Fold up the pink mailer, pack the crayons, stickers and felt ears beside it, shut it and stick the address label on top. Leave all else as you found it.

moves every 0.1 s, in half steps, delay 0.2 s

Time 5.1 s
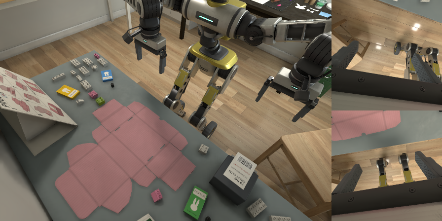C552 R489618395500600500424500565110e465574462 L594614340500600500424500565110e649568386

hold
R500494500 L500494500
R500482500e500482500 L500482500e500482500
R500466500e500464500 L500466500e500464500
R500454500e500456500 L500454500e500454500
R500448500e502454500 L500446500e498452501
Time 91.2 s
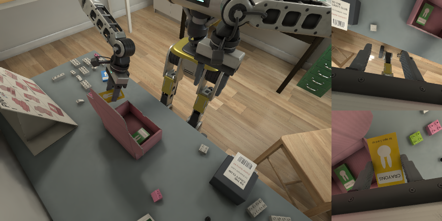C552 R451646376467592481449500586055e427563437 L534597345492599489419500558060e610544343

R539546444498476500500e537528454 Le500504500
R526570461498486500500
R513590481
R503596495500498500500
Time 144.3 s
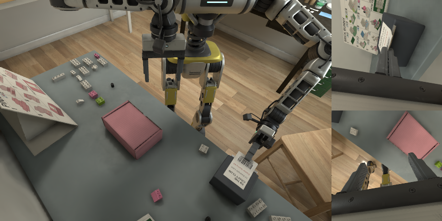C552 R502598353502599486401500489084e434552387 L580656315438525426516597519000e649592393

hold
L509492513
L519468523
L527452532e543458527
L526444529
L524450529
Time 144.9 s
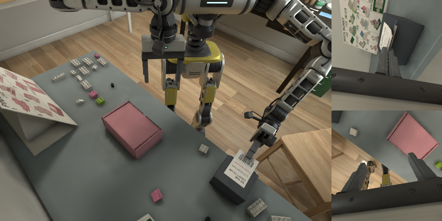C552 R501598353502599486401500489084e434553387 L581655316438527426517596521000e653589396

L525454531
L529456534
L527462534
L515476520
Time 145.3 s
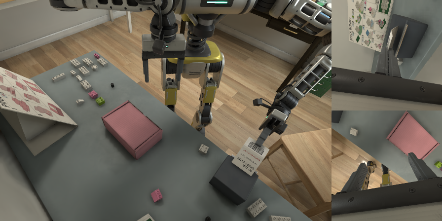C552 R502598353502599486401500489084e434552387 L588642324438528426518596521000e662581403

hold
L500500500
hold
L496500501
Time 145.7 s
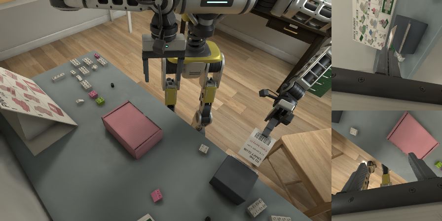C552 R502598353502599486401500489084e434552387 L591636328438528426518596521000e666578410

L466502504500496502500
L434504508500490502500
L417506512500488500500
L412506513500486498500
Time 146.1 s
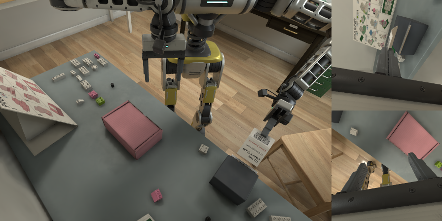C552 R502598353502599486401500489084e434552387 L588637329439527426517596521000e665579408

L410506514500484498500
L408508514500486498500
L406508513500486500500e421532437
L406506513500486500500e413536443
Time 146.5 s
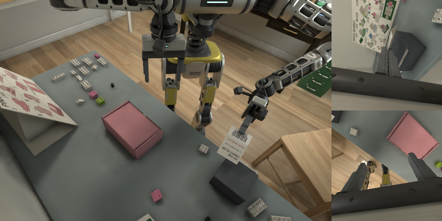C552 R502598353502599486401500489084e434552387 L569638332447527420515596523000e655583396

L408506514500486500500e409538452
L408506514500484500500e403542461
L406504513500484500500e398544470
L406504513500486500500e398542480
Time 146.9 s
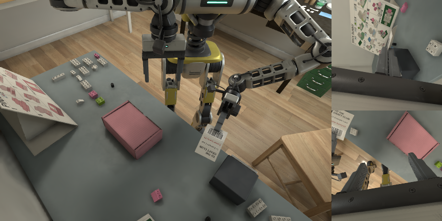C552 R502598353502599486401500489084e434552387 L549639335456528415513596524000e637590383

L408506514500486500500e395540490
L408506514500486500500e393538500
L431504511500490500500e420526505
L469500507e462510503
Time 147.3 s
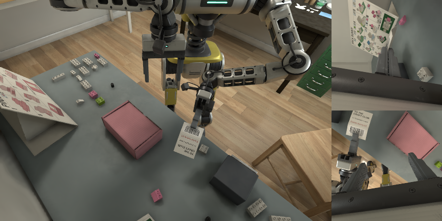C552 R502598353502599486401500489084e434552387 L528640338466528410510596526000e614600379

hold
hold
hold
hold
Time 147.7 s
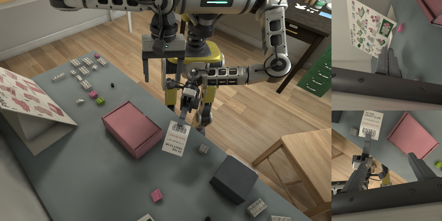C552 R502598353502599486401500489084e434552387 L519641339470528409509596526000e603603379

B500500498
B500500490
B500500477
R498500501 L498500500 B500500461
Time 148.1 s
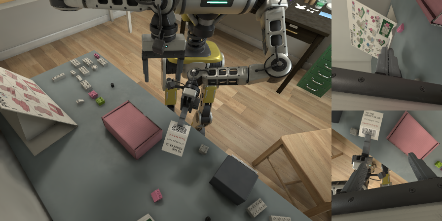C552 R501598353502599486401500489084e434552387 L518641339469528409509596526000e603603379

B500500448
L498500501 B500500438
B500500432
B500500430
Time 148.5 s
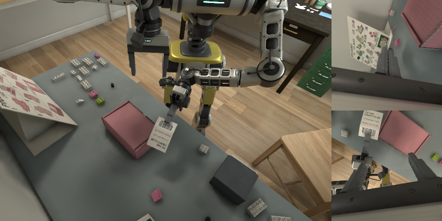C552 R489598360500599486400500502084e427553399 L504641344458528414513596525000e595603373

B500500432
L500500500 B500500439
R500500500 B500500448
B500500461
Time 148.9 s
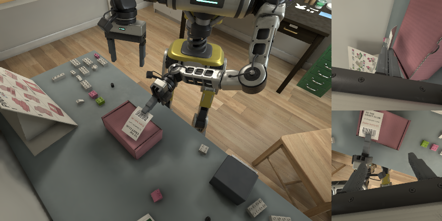C552 R471598373497599486403500523084e419553425 L482641355441528424517596521000e578603365

B500500476
L502500499 B500500491
R502500499 L503500497
hold
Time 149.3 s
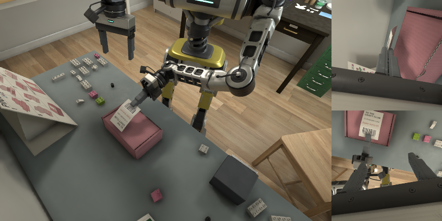C552 R463598382496599486406500533084e417553441 L473641362433528431520596520000e566603361

R500500498
hold
hold
R499504498500502500488 L500504500
R485528484502512499500 L499524506
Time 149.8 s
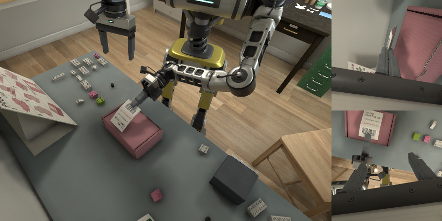C552 R463598381496599487406500533084e417552441 L473641361433528431520596520000e567603361

R473556468507522496485 L498546510500498500500
R467568461510526494500 L498546508
R467568461507528496489 L501534504
R466568463507528496500 L505526505
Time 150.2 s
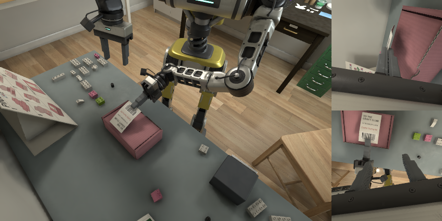C552 R461602379496599488408500539062e417555439 L473644362434528431519596520000e566606363

R466568463507528496489 L505524505
R466568463507528496500 L501514502
R475566461505526497500e510518468
R509562455502516499500e522518448
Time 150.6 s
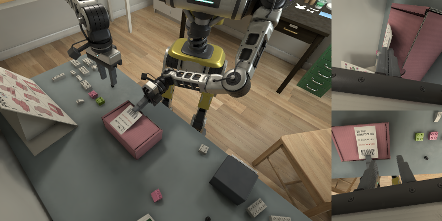C552 R453619369498600497420500560040e418561433 L474652363434528430519596520000e566610366

R548560450e531518434
R560566451500500500500
R554572458
R537584474
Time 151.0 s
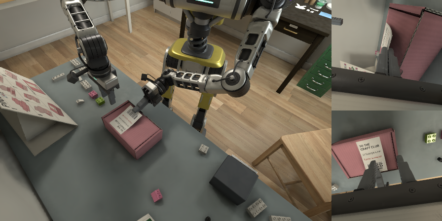C552 R455633360500600500428500569040e422565422 L474653364434528430519596520000e566610366

R522590485
R510568494
R502538499
R500524500
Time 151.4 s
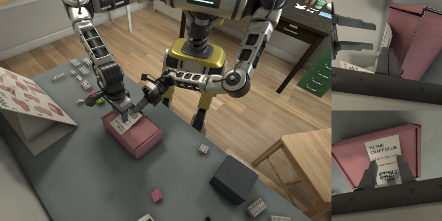C552 R463649353500600501428499569040e429574412 L474653363434528430519596520000e566610366

R500522502
R500514500
L500498500500500502500
hold
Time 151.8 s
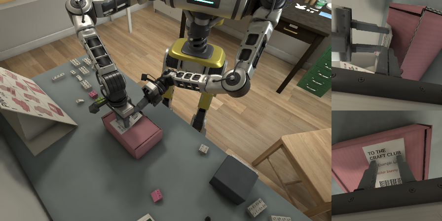C552 R464657353500600500428500569040e430577412 L474653363434528430520596520000e566610366

hold
L500498500500500500514
hold
hold
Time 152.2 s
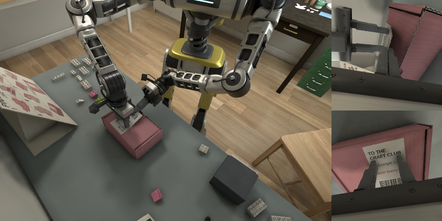C552 R464657353500600500428500569040e430578412 L474653363434528430519596520000e566610366

hold
hold
hold
L515496514e505496497
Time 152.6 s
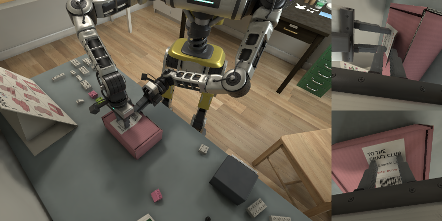C552 R464658353500600500428500569040e430578412 L474653364434528430519596520014e566610366

L543484544e516500494
L562472539500500500512e533498484
L568470499e551486470
R503498505 L562466460500500502522e560468459
